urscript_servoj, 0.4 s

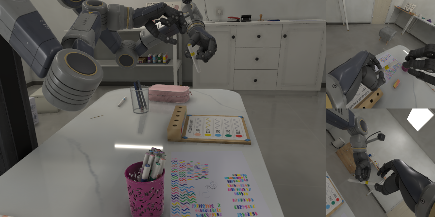R joints 15 51 -87 120 -25 -82 52, 463 62 342, 75 7 -66, 57 44 70, 26, tips 15 26 124, 23 66 125, 6 68 125, -10 40 66, -22 39 59. L joints 36 43 -40 83 78 -85 14, 510 89 265, -38 -68 -62, -90 42 9, 2, tips 17 -34 107, 19 -56 108, 6 -45 64, -10 -43 57, -22 -41 52. Torso joints 380. Base. Camera 553 -769 404, -16 93 -33, 99 15 -3
servoj([0.2573, 0.8819, -1.5230, 2.0885, -0.4411, -1.4283, 0.8995]) # right
rq_move(186) # right
set_thumb([0.015, 0.026, 0.124]) # right
set_index([0.023, 0.066, 0.125]) # right
set_middle([0.006, 0.068, 0.125]) # right
set_ring([-0.010, 0.040, 0.066]) # right
set_little([-0.022, 0.039, 0.059]) # right
servoj([0.6302, 0.7449, -0.6915, 1.4479, 1.3560, -1.4870, 0.2385]) # left
rq_move(251) # left
set_thumb([0.017, -0.034, 0.107]) # left
set_index([0.019, -0.056, 0.108]) # left
set_middle([0.006, -0.045, 0.064]) # left
set_ring([-0.010, -0.043, 0.057]) # left
set_little([-0.022, -0.041, 0.052]) # left
set_torso([0.380])
set_base([0.000, 0.000, 0.0000])

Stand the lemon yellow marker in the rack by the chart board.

servoj([0.3789, 0.8650, -1.3667, 2.1201, -0.1036, -1.2773, 0.9394]) # right
rq_move(188) # right
set_thumb([0.015, 0.027, 0.124]) # right
set_index([0.023, 0.068, 0.125]) # right
set_middle([0.006, 0.067, 0.125]) # right
set_little([-0.021, 0.039, 0.060]) # right
servoj([0.6303, 0.7530, -0.6941, 1.4468, 1.3484, -1.4922, 0.2424]) # left
rq_move(255) # left
set_thumb([0.017, -0.039, 0.104]) # left
set_index([0.020, -0.050, 0.105]) # left
set_middle([0.006, -0.045, 0.063]) # left
set_ring([-0.011, -0.043, 0.057]) # left
set_little([-0.021, -0.041, 0.052]) # left
